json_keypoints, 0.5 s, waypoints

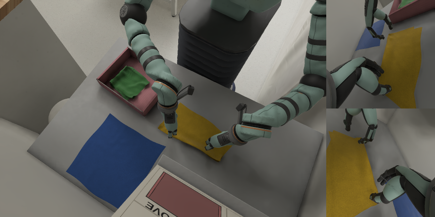R 485 65 859, -16 -10 -98, 79 58 -19, 34, tips 13 16 105, 18 63 105, 3 63 105. L 449 235 858, -14 10 -98, -78 60 17, 35, tips 13 -16 105, 18 -63 105, 4 -63 106. Base. Camera 674 181 1598, -28 -23 -93, -57 82 -3
{"right": {"points": [504.5, 76.5, 977.0, 464.0, 48.7, 864.2, 507.0, 80.5, 854.1], "thumb": [12.7, 15.8, 104.8], "index": [17.7, 62.9, 105.5], "middle": [3.4, 62.8, 105.0]}, "left": {"points": [465.7, 223.2, 976.5, 427.2, 251.5, 863.1, 470.1, 218.8, 853.6], "thumb": [12.8, -15.5, 104.6], "index": [17.8, -62.8, 105.4], "middle": [3.5, -63.0, 105.5]}, "base": [0.0, 0.0, 0.000]}

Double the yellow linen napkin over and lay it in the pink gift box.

{"right": {"points": [485.7, 119.4, 975.5, 471.8, 89.3, 856.9, 492.9, 139.8, 854.3], "thumb": [12.9, 15.9, 104.8], "index": [17.3, 63.1, 105.4], "middle": [3.4, 62.2, 104.9]}, "left": {"points": [411.1, 182.3, 974.8, 399.8, 213.8, 856.4, 416.9, 162.1, 853.6], "thumb": [13.0, -15.3, 104.4], "index": [17.8, -62.3, 105.4], "middle": [3.5, -62.8, 105.5]}}
